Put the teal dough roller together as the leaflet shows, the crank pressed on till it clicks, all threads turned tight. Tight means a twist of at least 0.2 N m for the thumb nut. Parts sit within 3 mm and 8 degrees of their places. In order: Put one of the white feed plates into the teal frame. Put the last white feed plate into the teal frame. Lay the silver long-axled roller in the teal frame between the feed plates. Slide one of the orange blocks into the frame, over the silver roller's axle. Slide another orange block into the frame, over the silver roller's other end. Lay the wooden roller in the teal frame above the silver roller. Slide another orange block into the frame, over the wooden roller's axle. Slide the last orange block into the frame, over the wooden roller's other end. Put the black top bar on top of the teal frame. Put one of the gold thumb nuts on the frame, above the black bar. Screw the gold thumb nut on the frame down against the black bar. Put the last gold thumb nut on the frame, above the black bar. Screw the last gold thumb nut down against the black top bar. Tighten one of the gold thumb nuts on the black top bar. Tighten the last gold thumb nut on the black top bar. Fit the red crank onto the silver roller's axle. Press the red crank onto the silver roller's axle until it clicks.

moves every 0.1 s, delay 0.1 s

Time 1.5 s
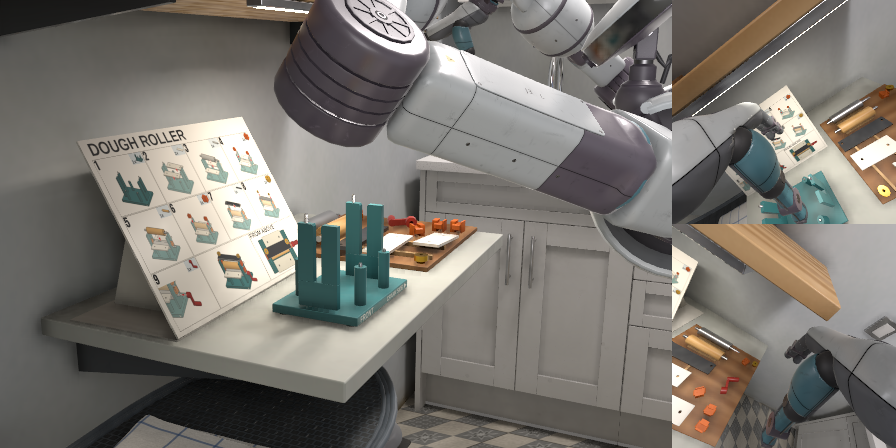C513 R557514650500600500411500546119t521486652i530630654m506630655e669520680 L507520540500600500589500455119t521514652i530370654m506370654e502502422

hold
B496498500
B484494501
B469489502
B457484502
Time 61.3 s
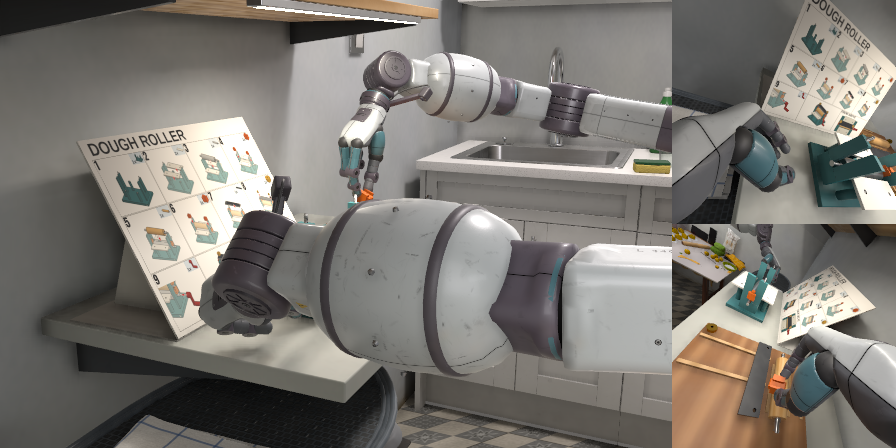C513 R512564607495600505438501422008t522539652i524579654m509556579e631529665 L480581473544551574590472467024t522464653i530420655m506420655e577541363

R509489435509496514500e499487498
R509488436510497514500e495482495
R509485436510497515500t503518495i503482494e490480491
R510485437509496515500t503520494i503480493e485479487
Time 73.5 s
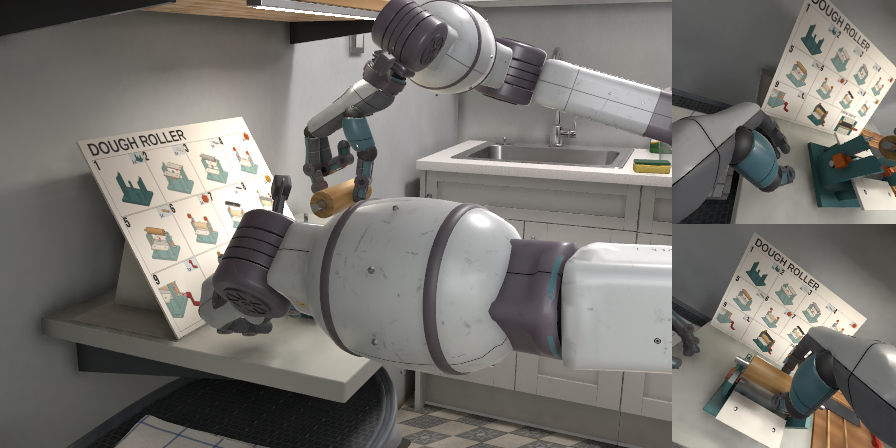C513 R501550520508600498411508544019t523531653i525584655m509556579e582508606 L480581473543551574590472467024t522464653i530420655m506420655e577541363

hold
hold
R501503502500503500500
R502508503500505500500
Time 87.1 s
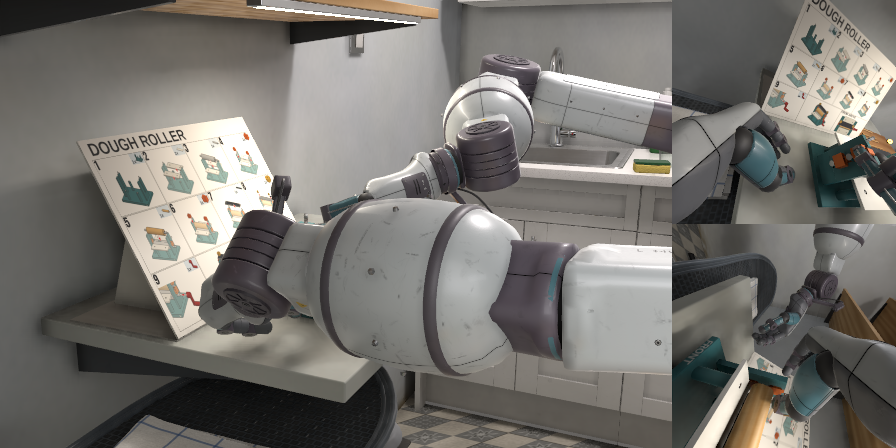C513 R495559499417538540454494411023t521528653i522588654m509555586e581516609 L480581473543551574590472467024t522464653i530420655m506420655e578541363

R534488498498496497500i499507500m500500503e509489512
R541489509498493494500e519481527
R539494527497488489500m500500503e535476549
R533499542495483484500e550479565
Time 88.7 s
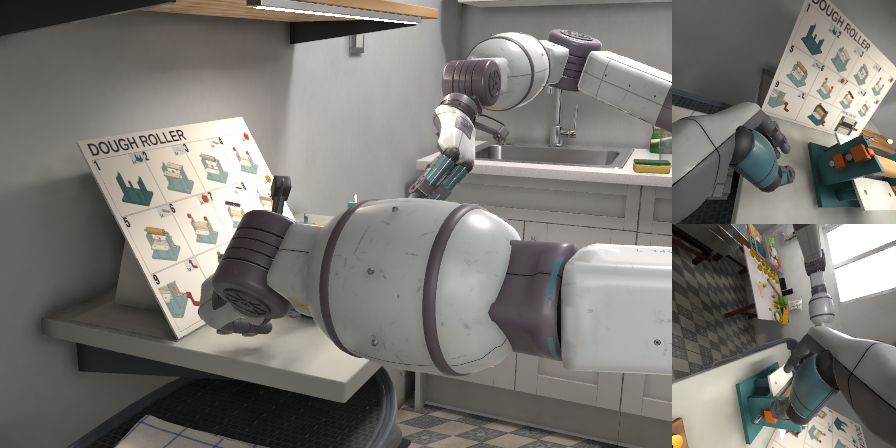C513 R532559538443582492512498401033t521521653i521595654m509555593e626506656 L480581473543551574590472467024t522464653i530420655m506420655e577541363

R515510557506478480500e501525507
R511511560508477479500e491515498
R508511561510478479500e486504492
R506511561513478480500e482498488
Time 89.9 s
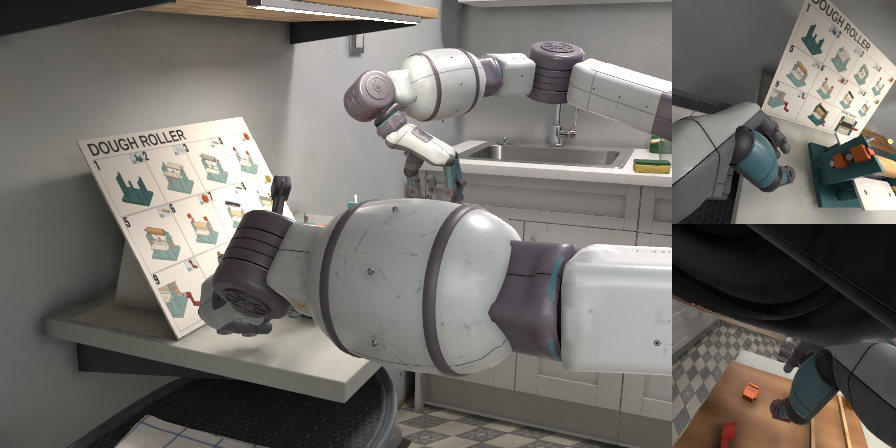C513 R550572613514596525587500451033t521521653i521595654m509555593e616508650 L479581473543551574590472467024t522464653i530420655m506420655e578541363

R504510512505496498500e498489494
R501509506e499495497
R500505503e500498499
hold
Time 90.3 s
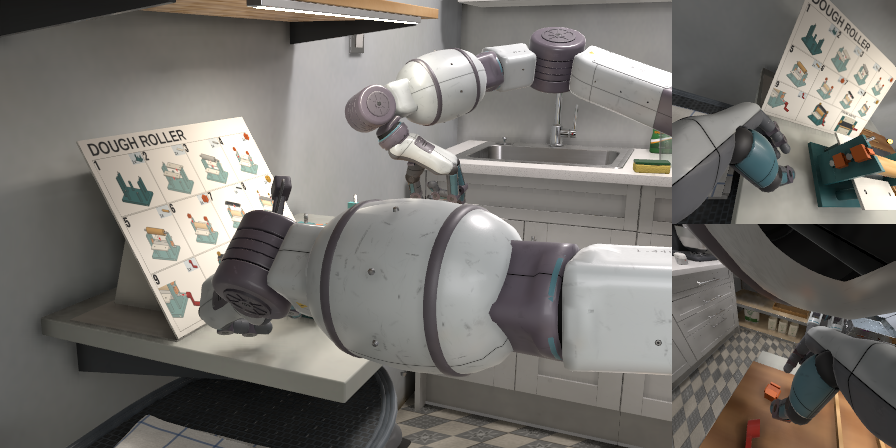C513 R552576620515593534590501457033t521521653i521595654m509555593e616503648 L480581473543551574590472467024t522464653i530420655m506420655e577542363

hold
hold
R500509500500508500500t500503500i500497500
R500518501500515499500t501507500i501494500
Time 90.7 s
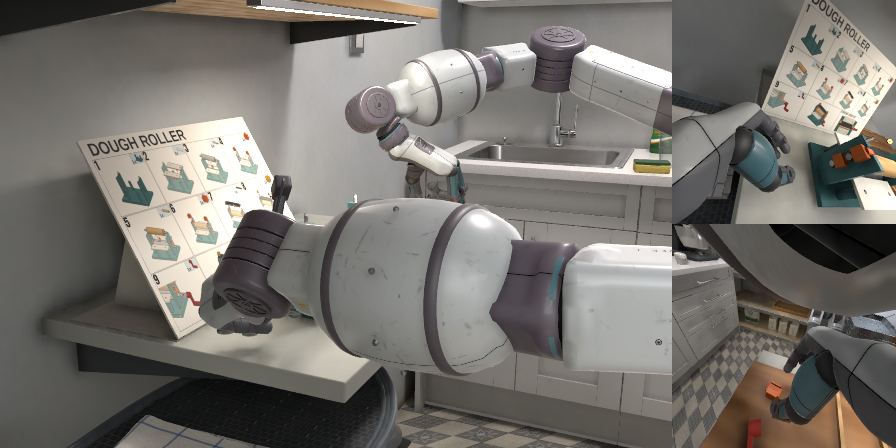C513 R552576620515593534590501457033t521521653i521595654m509555593e616502648 L480581473543551574590472467024t522464653i530420655m506420655e578541363

R501519503500512499500t500510500i501491500
R501514504t500511500i501489500e501506503
R502509503t500509500i501489500e502502502
R502506502t500509500i501490500e502502502
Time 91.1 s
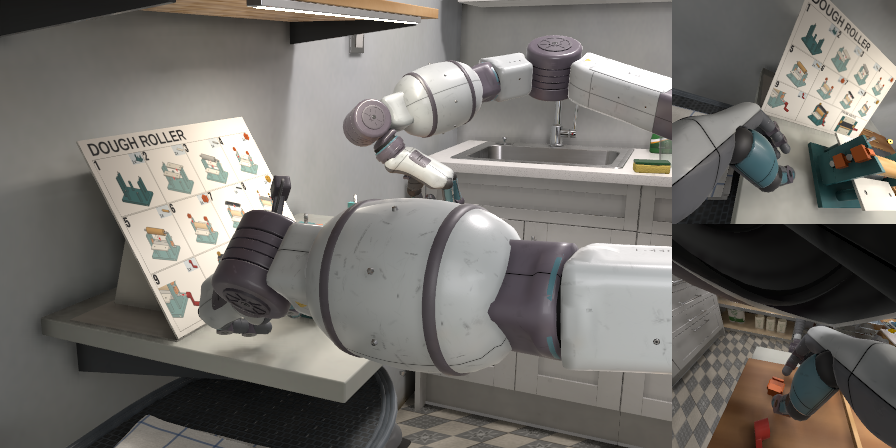C513 R552583621521593532583501444020t521531653i522586655m509555593e616507650 L479581473543551574590472467024t522464653i530420655m506420655e577541363

R501504501t500501500i500498500m500500499e502502502
Rt500508498i501491498m500500497e501501501
Rt502516495i503483494m500499496
Rt502520494i503479493m500499496
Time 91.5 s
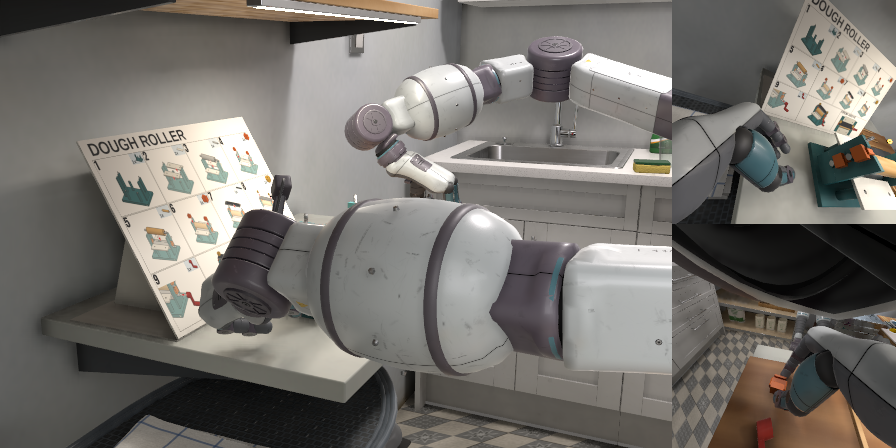C513 R553585621520593532583501444010t522536653i523579655m509555592e616508650 L480581473543551574590472467024t522464653i530420655m506420655e578541363

Ri503481493m500500496
Rt502521493i503480493m500500496
R500498500m500500496
R500487500t502521494m500500496
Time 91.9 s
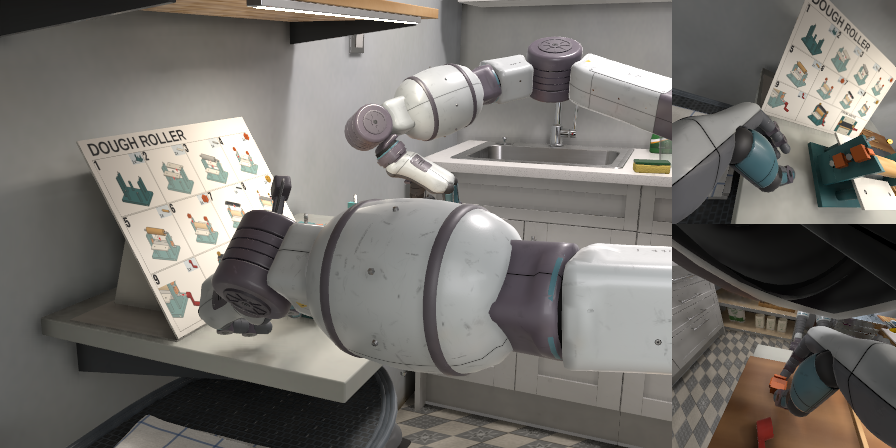C513 R553585621520593532583501444008t521538652i524578654m509554587e616508650 L480581473543551574590472467024t522464653i530420655m506420655e578541363

R500476498499501501500e505487499
R499469487495506504500m500500496e510485502
R498469475490511507500e515489507
R496474465486516511500m500500497e522494513
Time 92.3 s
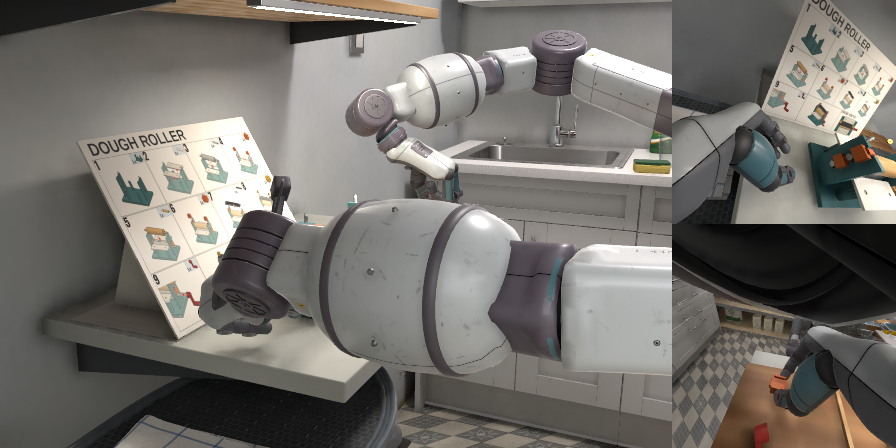C513 R552577619519594528581501441008t521538653i524578654m509554583e618504650 L480581473544551574590472467024t522464653i530420655m506420655e577541363

R495482458483520515500m500501498e527499518
R494485454483521517500e530511523
R493484454484521519500e530520525
R490483456485521520500e531524525
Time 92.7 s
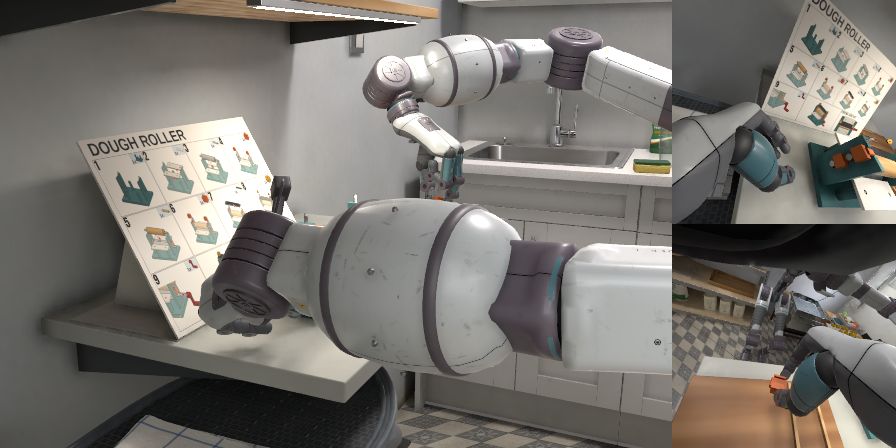C513 R549567597500600502559501419008t521538653i524578654m509555579e632505660 L480581473543551574590472467024t522464653i530420655m506420655e578542363

R487480457487522521500e529520521
R485478459488522522500e528510516
R482477461490521523500e525500511
R479477461492521523500e520491506
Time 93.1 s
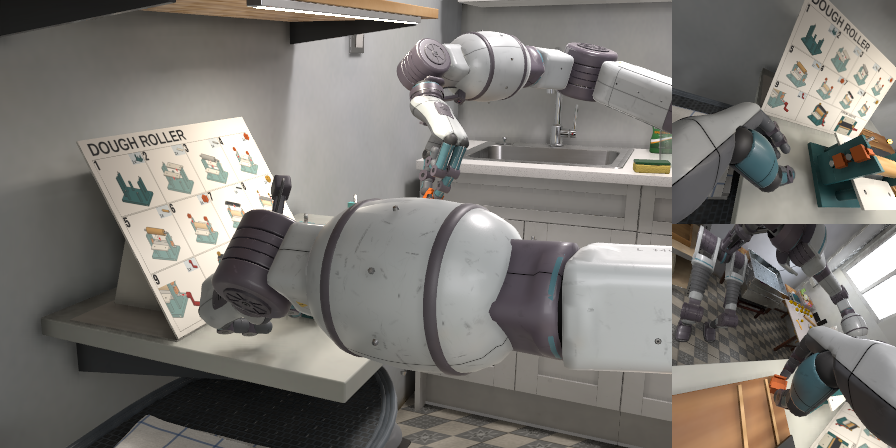C513 R543559581472596491534501406008t521538653i524578654m509555579e640509665 L480581473543551574590472467024t522464653i530420655m506420655e578541363

R478479462494521523500e513483500
R479482465496519522500e508474494
R482486469498516519500e504462487
R484489472499514517500e501451479
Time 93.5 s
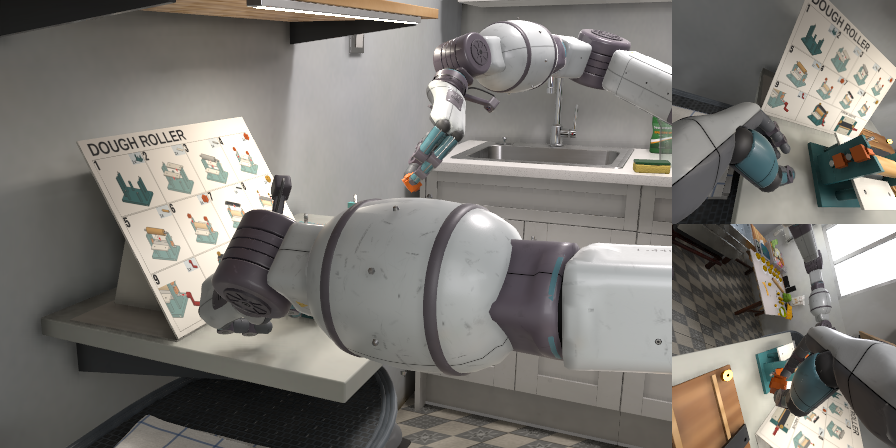C513 R531549564439579500500500400008t521538653i524578654m509555579e645496663 L480581473543551574590472467024t522464653i530420655m506420655e577542363

R488491477500510514500e500449475
R492495483500507510500t503521493m500501499e499459477
R493497486500506508500e495475482
R493499486501506507500e488496492
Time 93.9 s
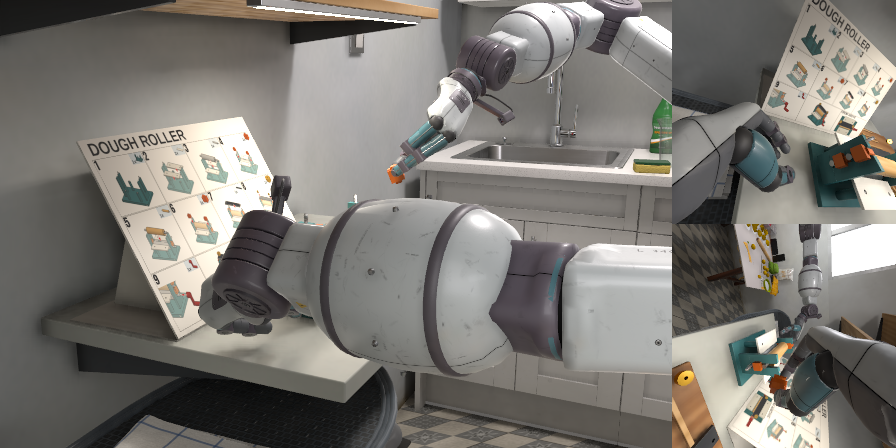C513 R526545556427568509487499401008t521538653i524578654m509556579e644481655 L480581473543551574590472467024t522464653i530420655m506420655e577541363

R492498486501506507500e483514501
R491497486501506508500e479522503
R488499481503509510500e468529500
R484499473504513514500e453532489
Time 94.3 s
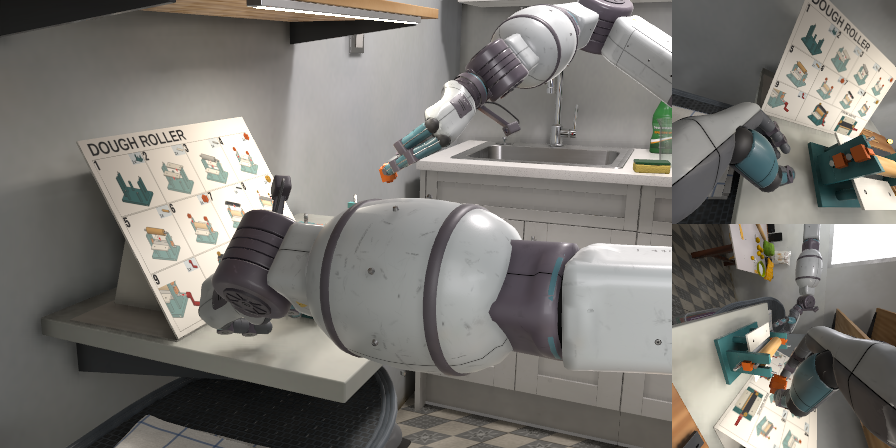C513 R522544550422560517478498403009t521538652i524578654m509556578e638483653 L480581473543551574590472467024t522464653i530420655m506420655e577541363

R481502469504514516500e446529479
R484508473504513514500
R490514481504510511500
R496515491503506507500
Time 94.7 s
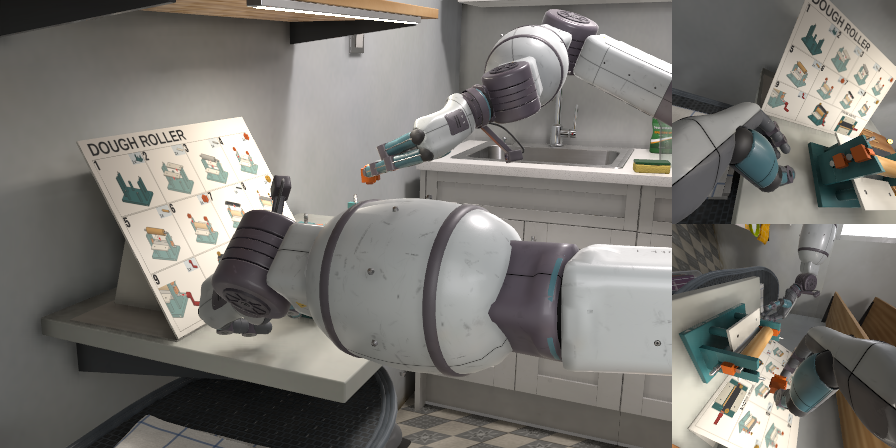C513 R515544539417543535460497409009t521538652i524578654m509556578e617495645 L479581473543551574590472467024t522464653i530420655m506420655e577541363

R500513497
R501507500t504521494
R500503500
hold
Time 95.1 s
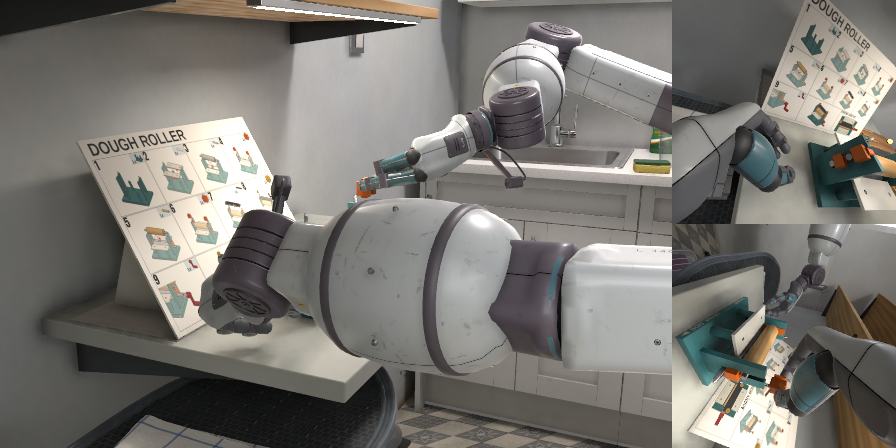C513 R514549537416537541455497411009t521538652i524578654m509556578e610500642 L480581473543551574590472467024t522464653i530420655m506420655e577541363

hold
R501503500501501501500
R502506500501502501500
R501509499500502500500
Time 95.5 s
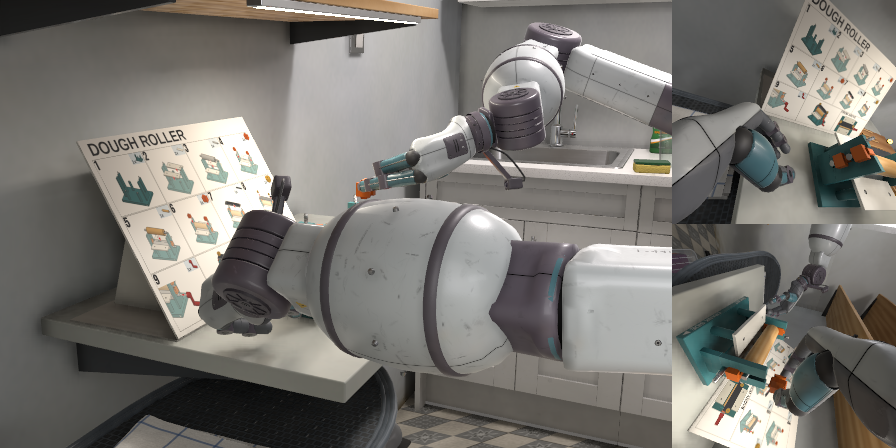C513 R514550537416536541455497411009t522538653i524578654m509556578e610500642 L480581473543551574590472467024t522464653i530420655m506420655e577541363

R500511499
R500513500501500500500e496503497
R501514501502500499500e497500497
R500512501502500499500e497502498
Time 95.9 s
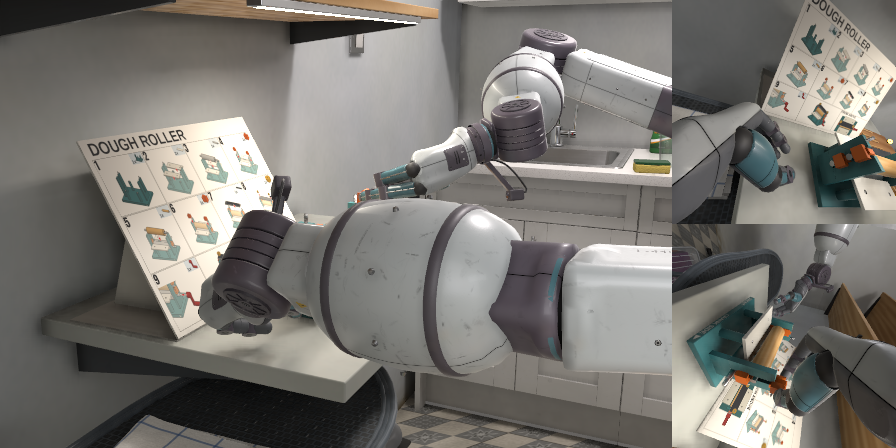C513 R514554537417536543453498412009t522538653i524578654m509556578e608503641 L480581473543551574590472467024t522464653i530420655m506420655e578541363

R500510500e497506500
R500508500501500499500
R500506500
hold
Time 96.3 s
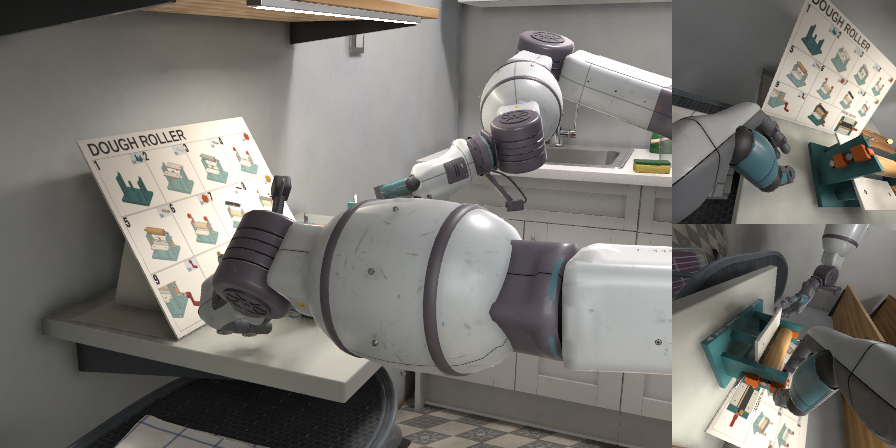C513 R514559537418536544453500412009t522538653i523578654m509556578e606504640 L480581473543551574590472467024t522464653i530420655m506420655e578541363

hold
R501500500t502516495i502485495
Rt501505499i501495499
Rt500499500i500501500
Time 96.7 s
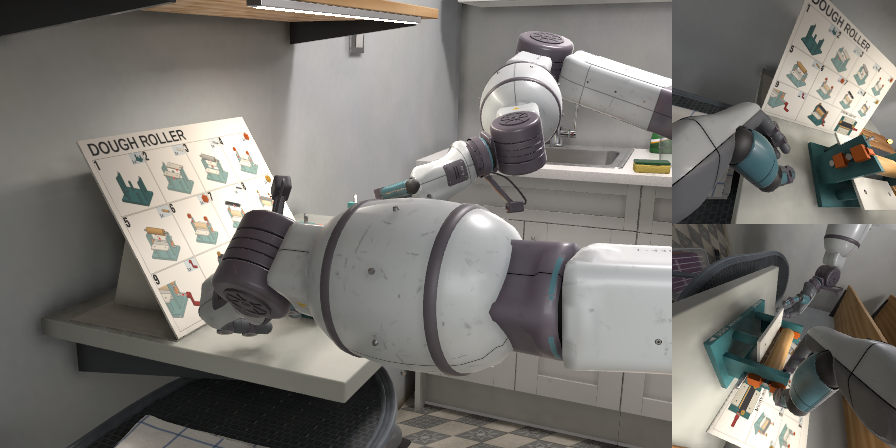C513 R514559537418536544453501412009t523538653i523578654m509556578e606505640 L480581473543551574590472467024t522464653i530420655m506420655e578541363

hold
Rt500499500
Rt500499500i500500499
Rt500497500i500502500
Rt500492500i499507500m500499504
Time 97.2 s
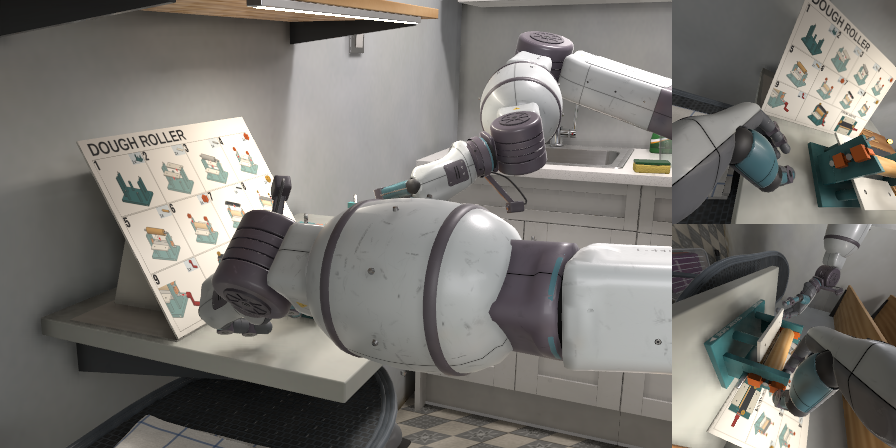C513 R514559537418536544453501412013t522535653i523580654m509556578e606505640 L480581473543551574590472467024t522464653i530420655m506420655e577541363

Ri499509501m500498509
Rt499495500i499506500m500498509
R502499499t499499500i499501500m499499509
R511495495t499497500i499503500m499500506
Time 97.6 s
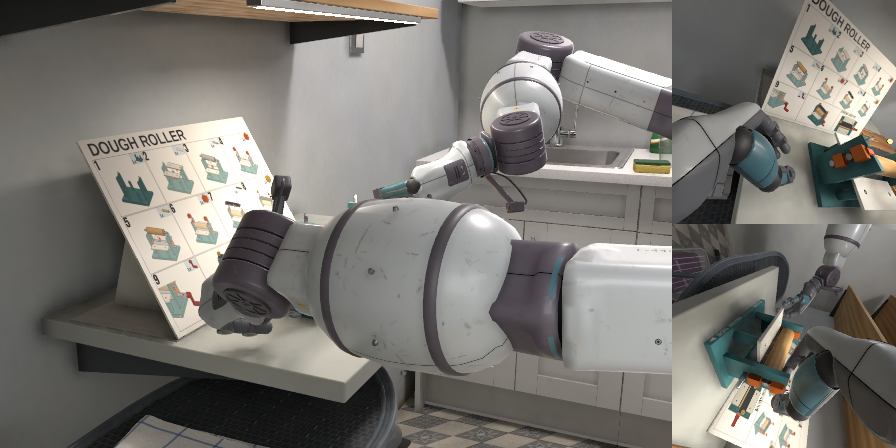C513 R514559537418536544453501412023t522528653i522588654m509554587e606504640 L480581473543551574590472467024t522464653i530420655m506420655e578541363

R521490491499501500500t499493500i499506500m500500503
R532485492498505497500t500490500i499509500m500501502e502481493
R537482498496511493500t500491500i499508500e503475491
R529484514492517489500i500505500e508479496
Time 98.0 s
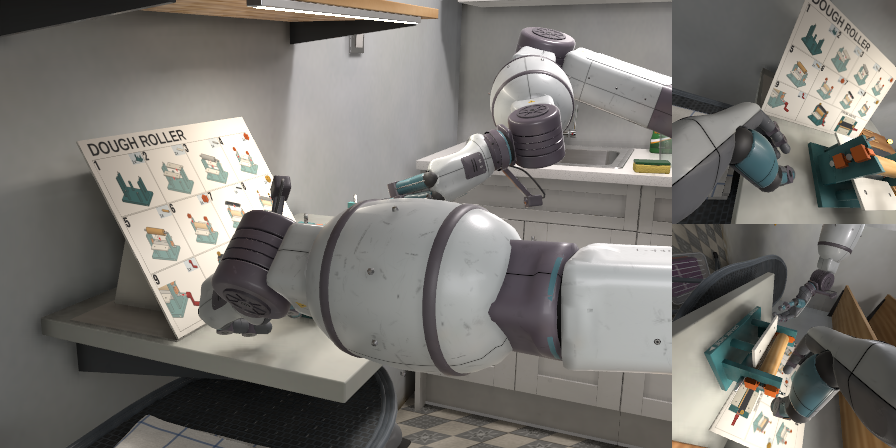C513 R523556535420538546451500413031t521522653i521594654m509554592e607501639 L479581473543551574590472467024t522464653i530420655m506420655e578541363

R516489531489523486500m500500501e512485504
R502494541487526486500e512493508
R493498544485526486500e512501512
R486501545483526488500
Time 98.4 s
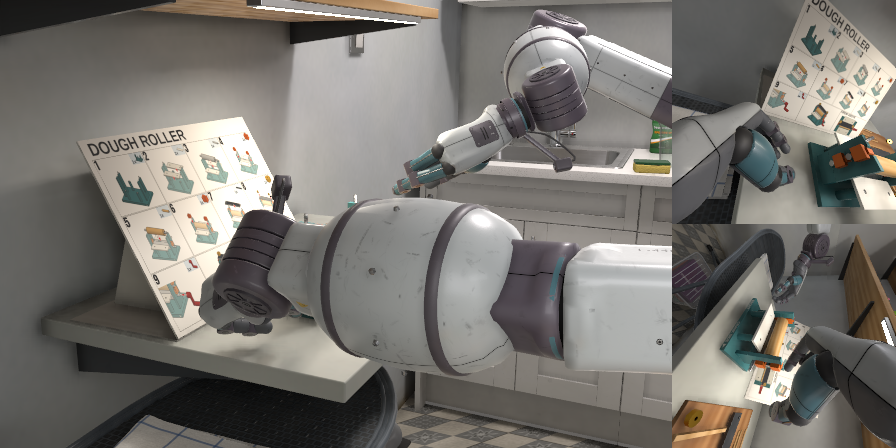C513 R532551546444559559427499432039t521517653i521599654m508554593e611494640 L480581473543551574590472467024t522464653i530420655m506420655e578541363

R483502544483526490500
R482506544482526491500
R481507543482525494500e509517515
R481511543481525496500e509518514
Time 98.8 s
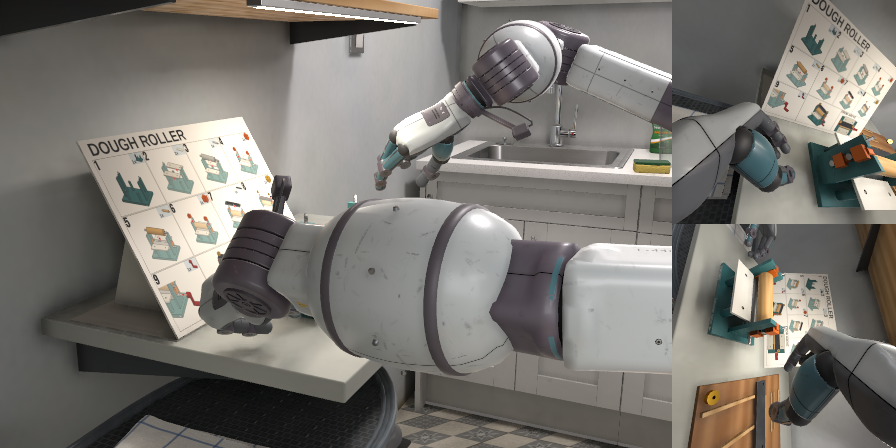C513 R527553565479581555406499465039t521517653i521599654m508554593e615501647 L480581473543551574590472467024t522464653i530420655m506420655e578541363

R482512543481525498500e511522517
R483515542481525500500e511525517
R484519542481525501500e512527517
R485523539481524503500e514527517
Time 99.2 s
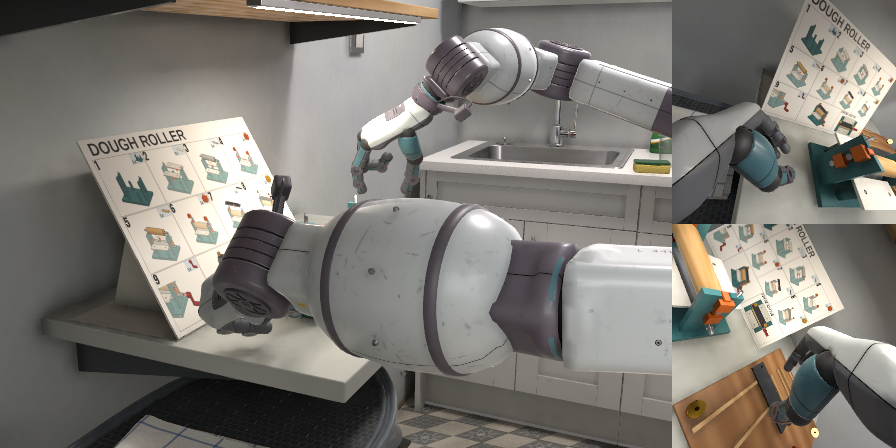C513 R519561585501596529400499508039t521517653i521599654m508554593e621513655 L480581473543551574590472467024t522464653i530420655m506420655e578541363

R486526535482524505500e515527516 Le500501500
R491525527485520506500
R495523517489514505500
R498518507495508503500
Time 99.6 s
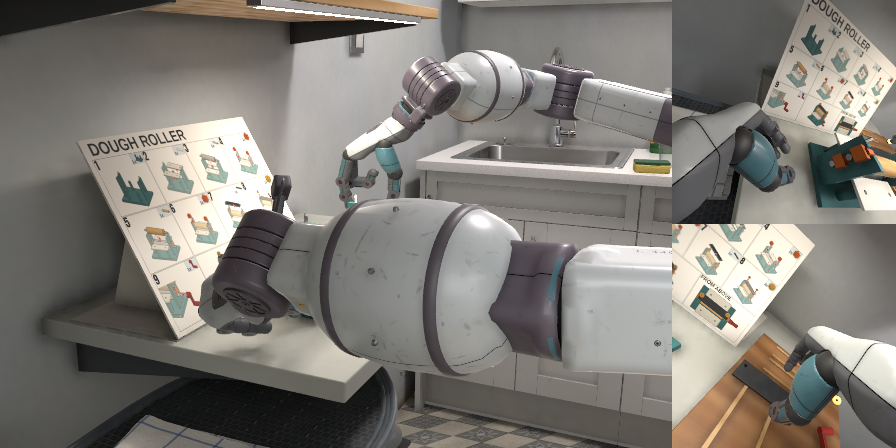C513 R514570597501600505407499537039t521517653i521599654m508554593e626522660 L479581473543551574590472467024t522464653i530420655m506420655e578542363

R499513502
R500507499
R500502500
hold
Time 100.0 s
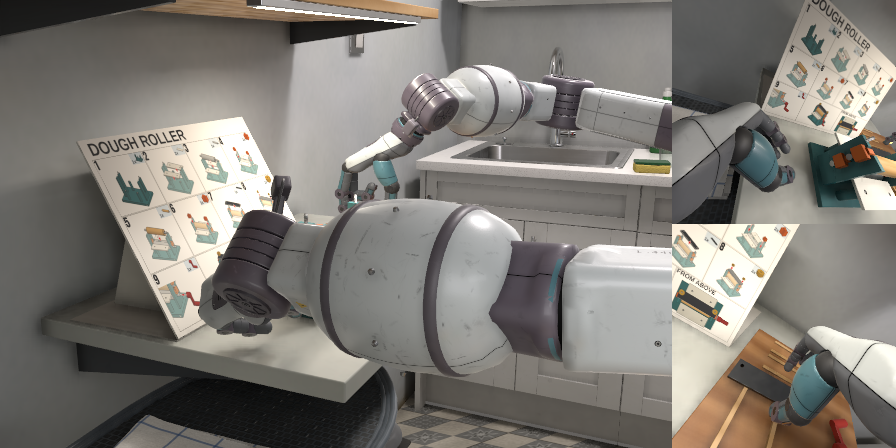C513 R513577598499600500410499544039t521517653i521599654m508554593e627526662 L480581473543551574590472467024t522464653i530420655m506420655e578542363

hold
R498510501t500503500i500498500
R496519502501499499500t500506500i500495500e497507499
R497521502t500509500i500492500e499506500
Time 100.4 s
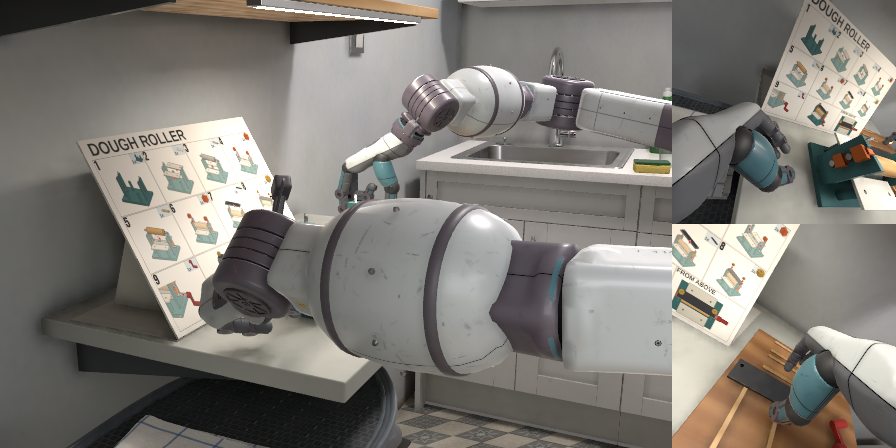C513 R513578599499600501410498544039t521517653i521599654m508554593e626527662 L480581473543551574590472467024t522464653i530420655m506420655e577542363

R498516501t500511500i501490500e499506500
R500513500t500510500i501489500e499506500
R501510499t500501500i500497500
R500504500t501508498i501491498m500500497
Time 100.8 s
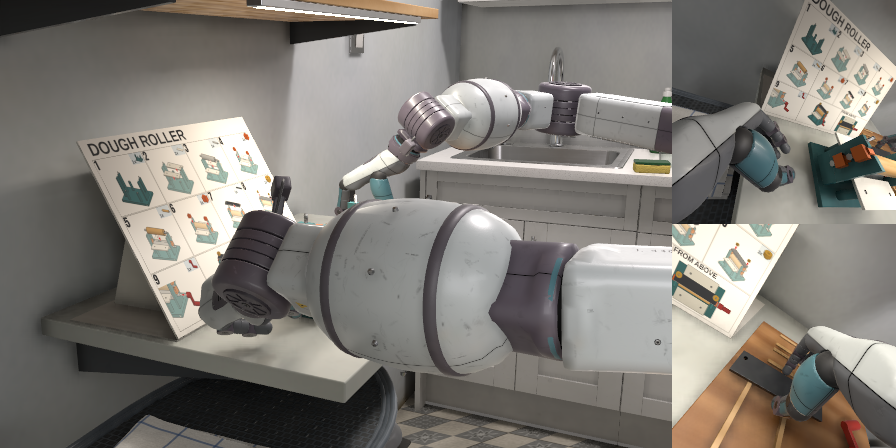C513 R512586599500600501410499543023t521528653i522588655m508554593e626530662 L480581473544551574590472467024t522464653i530420655m506420655e577541363

Rt502518495i503481495m500499496
Rt503526493i504475493
Rm500500496
Rt502528492i504473492m500500496
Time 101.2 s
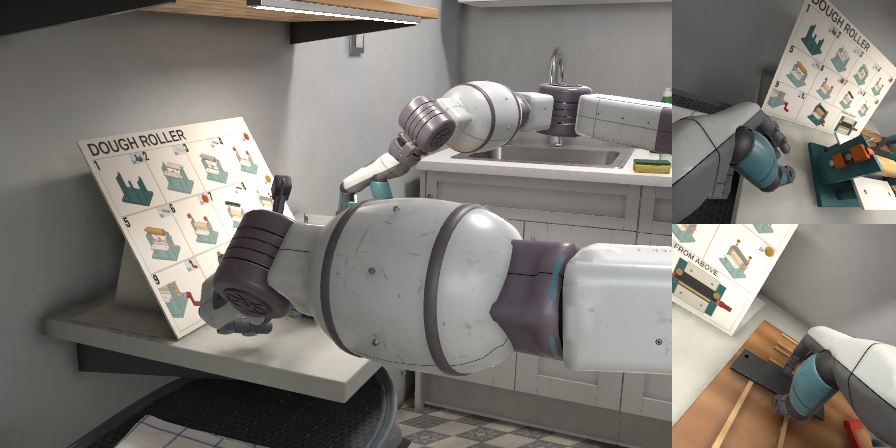C513 R512586599500600501410499543020t521529652i523586654m509554589e626530662 L480581473543551574590472467024t522464653i530420655m506420655e578541363

Rm500500496
R500499500m500500496
R500489500m500500496
R499475497
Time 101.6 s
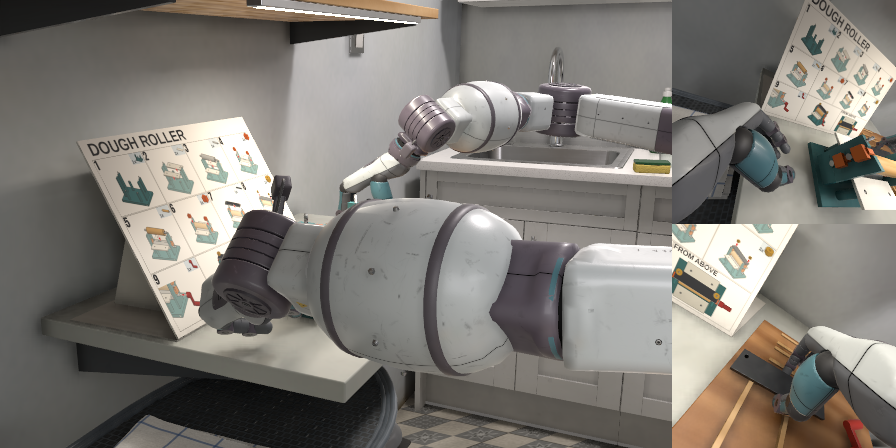C513 R512586599500600501410499543020t521530652i523586654m509554585e626530662 L480581473543551574590472467024t522464653i530420655m506420655e578541363

R499462488t503528492m500500496e493479493
R498454476e487473488
R496452464e479473482
R495455456500501500500m500502499e474473476 Le500500500
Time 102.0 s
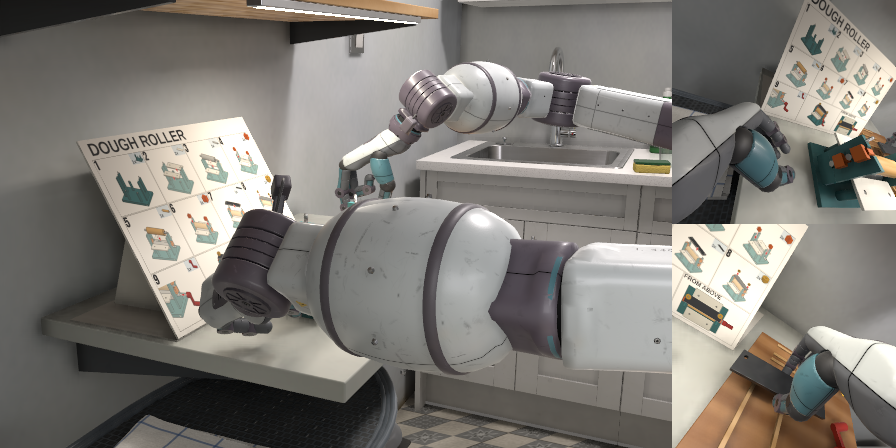C513 R512572594499600501410499543020t521530652i523586654m509554580e623523659 L480581473543551574590472467024t522464653i530420655m506420655e577541363

R495458452e472472472
R494457450e471473469
R495463449e470477466
R493464447500501500500e471473462
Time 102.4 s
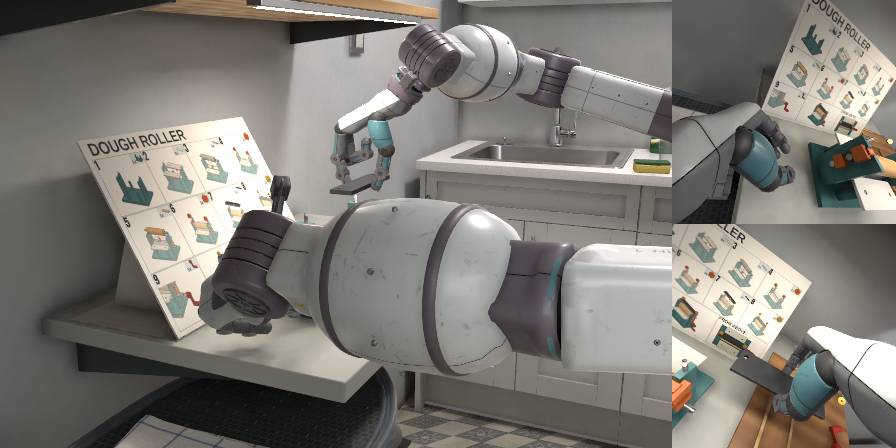C513 R510553574499600501410499544021t521530652i523586654m509556579e611511647 L480581473544551574590472467024t522464653i530420655m506420655e577541363

R491469445e470476458
R489472443500501500500e470479455
R487482441e470485453
R485493440e470488449
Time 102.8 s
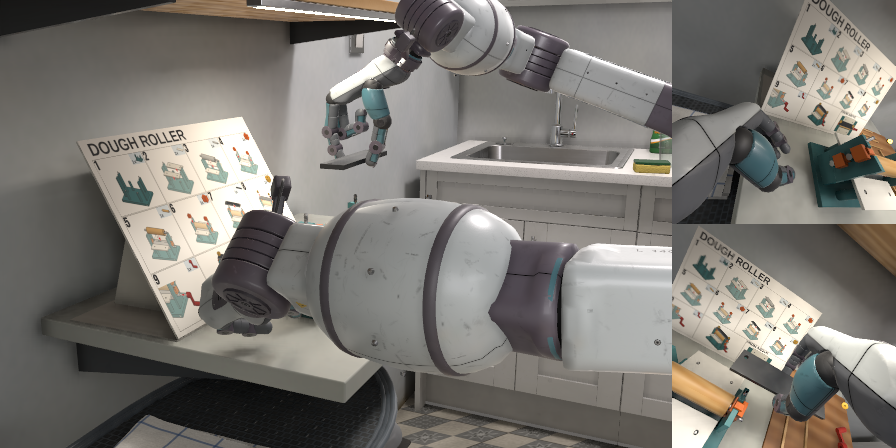C513 R506539550499600501411499545021t521530652i523586654m509556579e598501629 L480581473544551574590472467024t522464653i530420655m506420655e577541363

R486506444500501500500
R488515451t504528492
R493521467
R497521483500500501500
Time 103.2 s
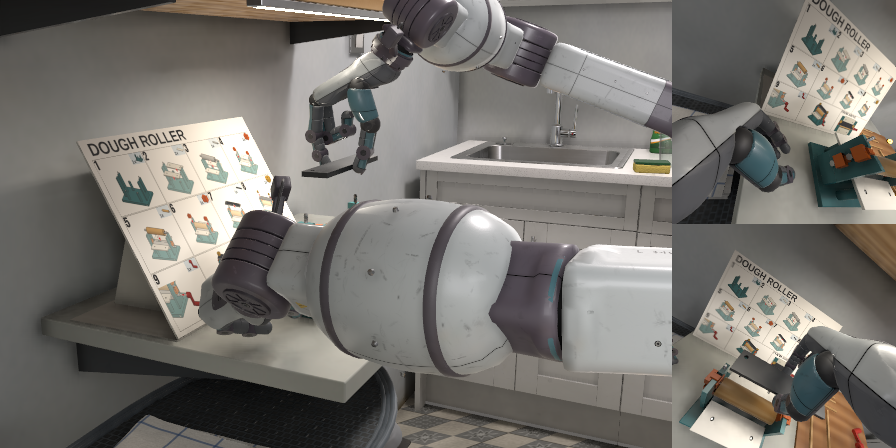C513 R500541525500600501411500546021t521530652i523586654m509556579e586499609 L480581473543551574590472467024t522464653i530420655m506420655e578541363

R499517495e497504497
R500511500e499502500
R501505501
R500502500
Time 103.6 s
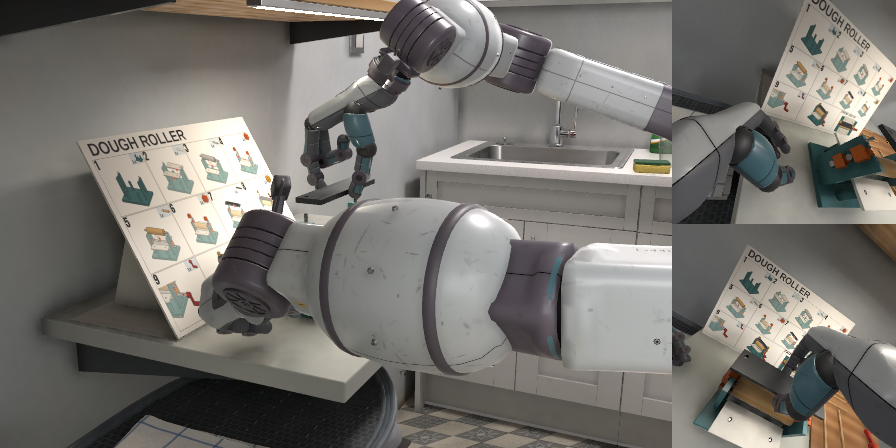C513 R499548521500600502411499547021t521530653i523586654m509556579e584502606 L480581473543551574590472467024t522464653i530420655m506420655e577541363

hold
hold
R500504501500500501500
R500507502
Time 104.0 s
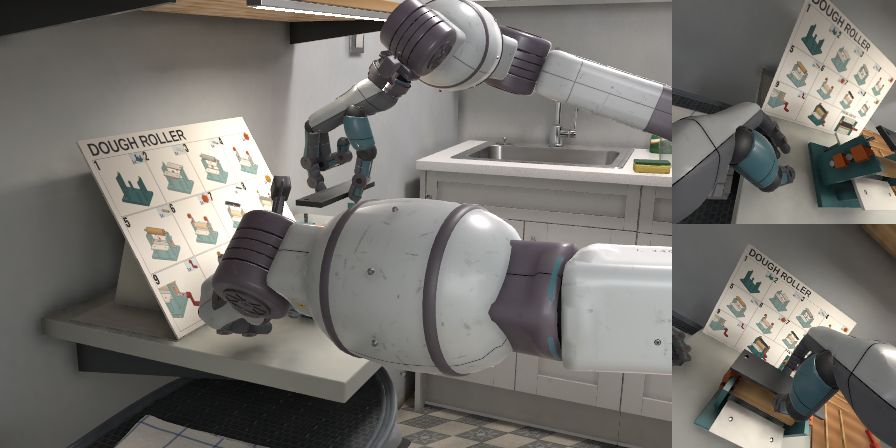C513 R499549521499600501411499546021t521530653i523586654m509556579e584503606 L480581473543551574590472467024t522464653i530420655m506420655e578541363

R500508501500501501500
R500505500
R500504500
R500504500
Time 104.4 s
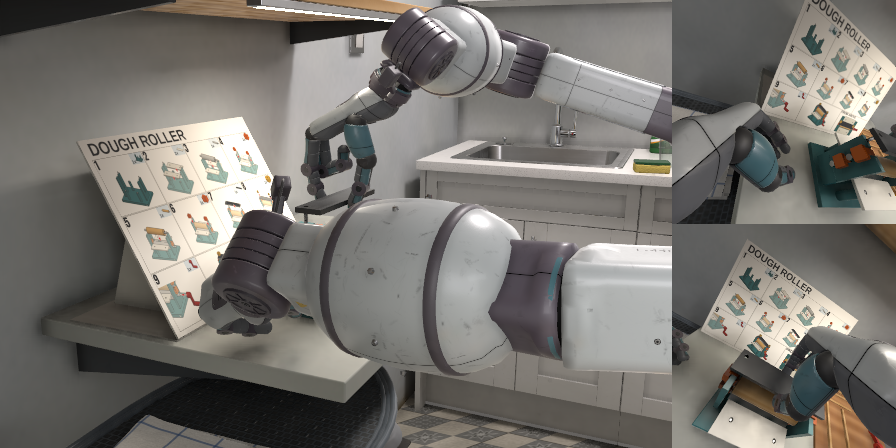C513 R499552521498600501412498547021t521530653i523586654m509556579e583504607 L480581473543551574590472467024t522464653i530420655m506420655e578541363

R500505500
R500506500
R500506500
R500505500
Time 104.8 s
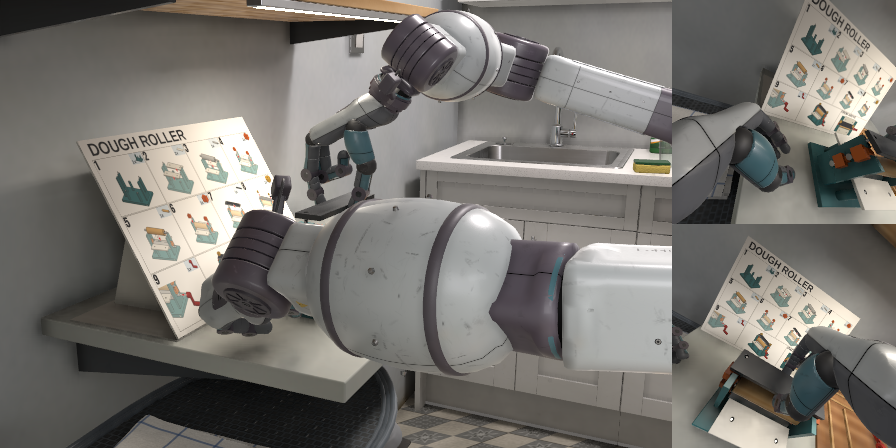C513 R499554521498600501412497547021t521530653i523586654m509556579e583506607 L480581473543551574590472467024t522464653i530420655m506420655e578541363

R500503500
hold
hold
Rt503521495i503480495
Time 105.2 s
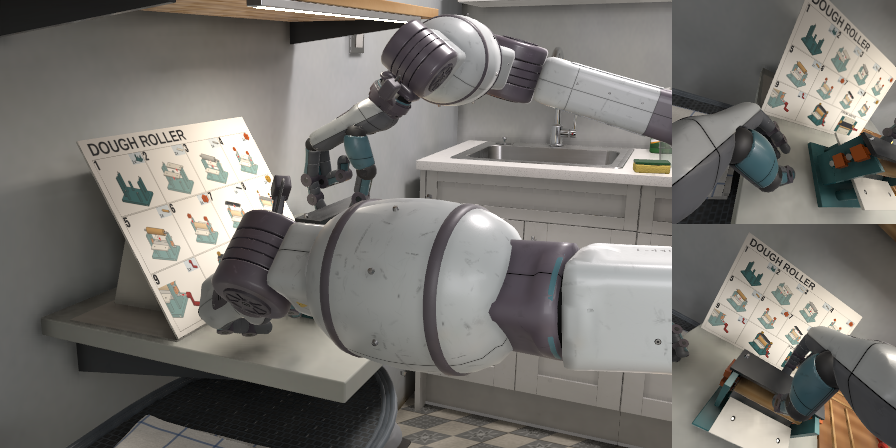C513 R499556521498600501412498547021t521530653i522586654m509556579e583507607 L480581473543551574590472467024t522464653i530420655m506420655e578541363

R500499500t501507499i501493499
Rt500499500i500501500
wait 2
Rt500499500i500500499
Rt500497500i500502500
Rt500496500i499504500
R501498500t500498500i499502500
R501487501t500495500i499505500m500499505
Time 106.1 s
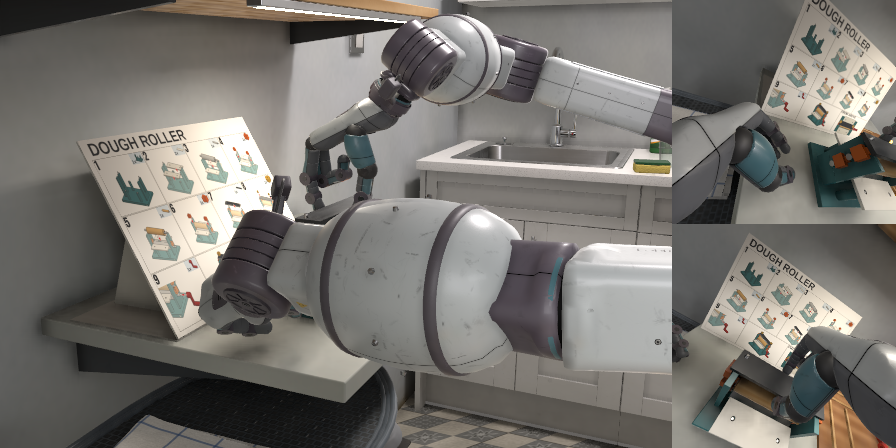C513 R499555521498600501412498547028t521525653i522591654m509556579e583507607 L480581473543551574590472467024t522464653i530420655m506420655e578541363

R503476504500499500500i500503500m500500507e506485502
R513472516500497500500m500500507
R525475530500495500500i500501500m500500507
R534489542500494500500m500499506e529499549
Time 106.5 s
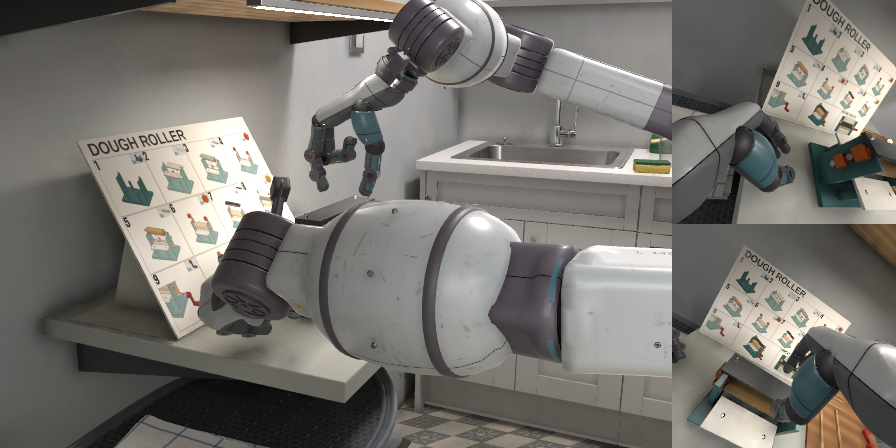C513 R503546526498600502410497544033t521521653i522594654m509556586e586502610 L479581473543551575590472467024t522464653i530420655m506420655e577541363

R540505547500493499500m500499505e534506555
R542519547500493499500m500499503e537514556
R541527544500493499500m500500502e539519554
R540533541500493498500e540523551
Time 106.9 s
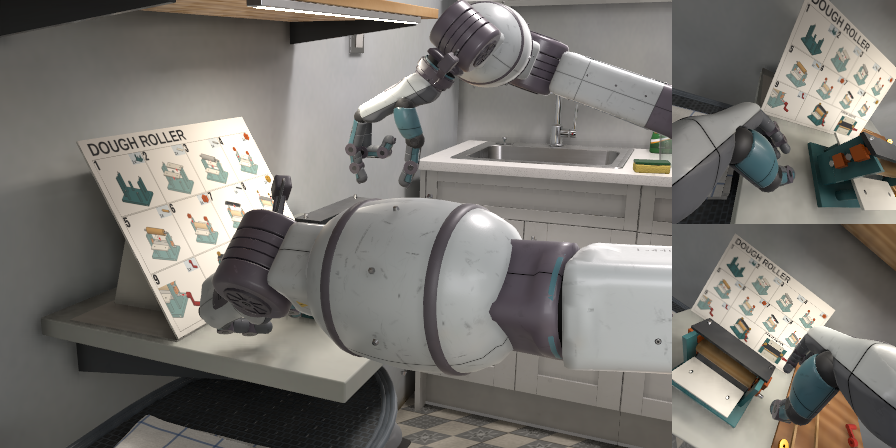C513 R520549546497600502406496535033t521521653i522594654m509554592e600504633 L480581473543551574590472467024t522464653i530420655m506420655e577541363

R538536539500493498500e541525547
R535540535500493499500e538527539
R529540529500494499500e534527533
R519535519500495499500e524521521
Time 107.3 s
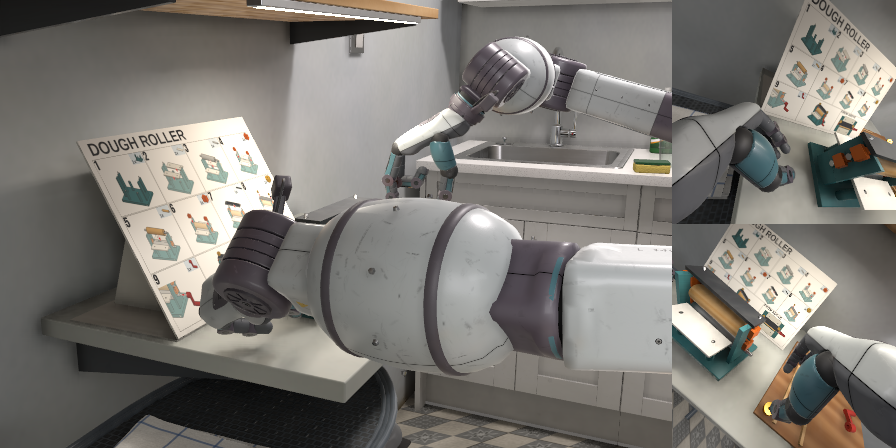C513 R535565562497600502403497525033t521521653i522594654m509554593e618515653 L480581473543551574590472467024t522464653i530420655m506420655e578541363

R510528510500497499500
R504519504
R501513501
R500506500
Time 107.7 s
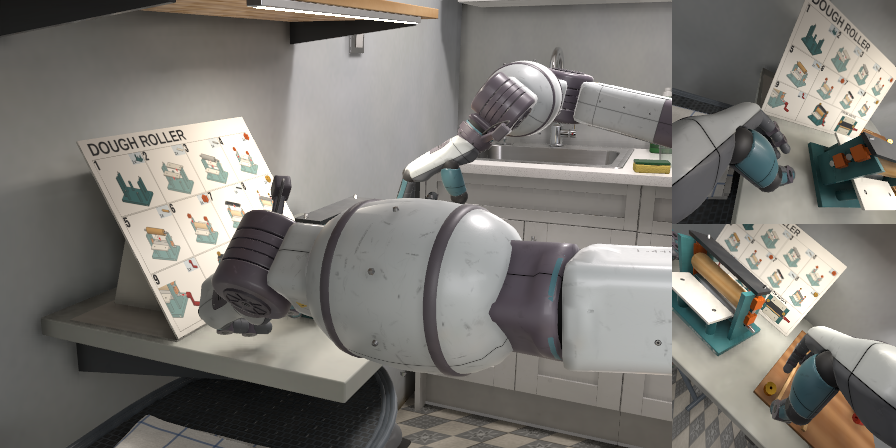C513 R540576566498600502402498521033t521521653i522594654m509554593e625522660 L480581473543551574590472467024t522464653i530420655m506420655e578541363

R500502500
hold
hold
R496509498500499500500t501501501
R494517497t500505501i500496501
